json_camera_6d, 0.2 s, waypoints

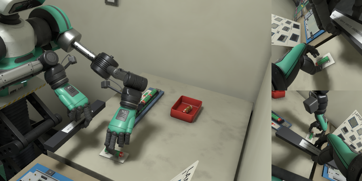R -188 102 906, -7 87 49, 89 28 -37, 30, tips 15 22 124, 24 67 125, 6 67 125, -10 43 55, -22 42 51. L -67 183 909, -7 87 49, 37 -43 82, 36, tips 15 -21 124, 24 -72 126, 7 -72 126, -10 -40 66, -21 -39 59. Base. Camera 651, 6 -87 -48
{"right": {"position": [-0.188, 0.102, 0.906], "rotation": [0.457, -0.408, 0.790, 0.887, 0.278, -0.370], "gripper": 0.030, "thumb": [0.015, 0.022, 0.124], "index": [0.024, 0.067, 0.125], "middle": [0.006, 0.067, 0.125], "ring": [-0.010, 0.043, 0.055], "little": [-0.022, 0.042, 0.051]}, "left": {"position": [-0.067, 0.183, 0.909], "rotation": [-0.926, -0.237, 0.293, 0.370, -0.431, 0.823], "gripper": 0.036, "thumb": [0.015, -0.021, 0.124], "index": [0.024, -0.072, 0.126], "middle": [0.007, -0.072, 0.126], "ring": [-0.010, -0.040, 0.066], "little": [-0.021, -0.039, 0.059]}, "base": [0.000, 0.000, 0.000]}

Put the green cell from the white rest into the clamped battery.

{"right": {"position": [-0.188, 0.102, 0.906], "rotation": [0.458, -0.408, 0.790, 0.887, 0.278, -0.370], "gripper": 0.015, "thumb": [0.017, 0.050, 0.116], "index": [0.022, 0.053, 0.121], "middle": [0.006, 0.054, 0.120], "ring": [-0.011, 0.044, 0.055], "little": [-0.022, 0.042, 0.051]}, "left": {"position": [-0.070, 0.192, 0.915], "rotation": [-0.927, -0.236, 0.291, 0.368, -0.430, 0.825], "gripper": 0.026, "thumb": [0.015, -0.025, 0.125], "index": [0.024, -0.066, 0.126], "middle": [0.007, -0.066, 0.126], "ring": [-0.010, -0.040, 0.066], "little": [-0.022, -0.039, 0.060]}, "base": [0.000, 0.000, 0.000]}
